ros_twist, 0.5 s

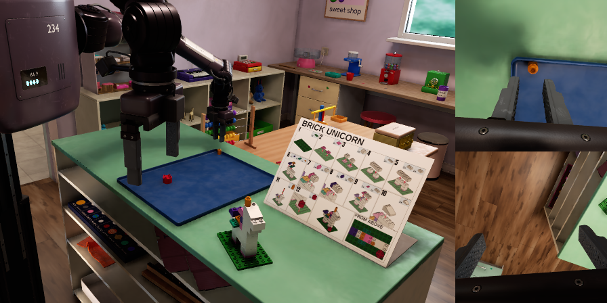R 488 -153 377, 0 0 -100, 0 100 0, 110. L 263 747 77, 0 0 -100, 88 -47 0, 28. Base. Camera 786 -667 644, -30 87 -38, 94 34 5

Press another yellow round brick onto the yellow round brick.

right_twist: {linear: {x: 0.001, y: 0.000, z: 0.000}, angular: {x: 0.00, y: 0.00, z: 0.00}}
right_gripper: {position: 0.110}
left_twist: {linear: {x: 0.005, y: -0.002, z: -0.060}, angular: {x: 0.00, y: 0.00, z: 0.00}}
left_gripper: {position: 0.028}
cmd_vel: {linear: {x: 0.000, y: 0.000}, angular: {z: 0.000}}
